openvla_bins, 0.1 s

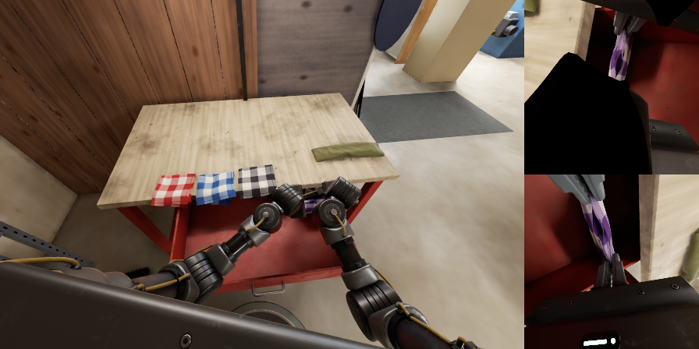R 250 98 774, 9 21 97, -11 -97 22, 5. L 153 107 767, 38 16 91, 11 97 -22, 4. Base. Camera 1458, 0 -64 -77

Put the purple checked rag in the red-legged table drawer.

128 134 129 124 128 128 5 128 134 129 125 129 127 5 128 128 128
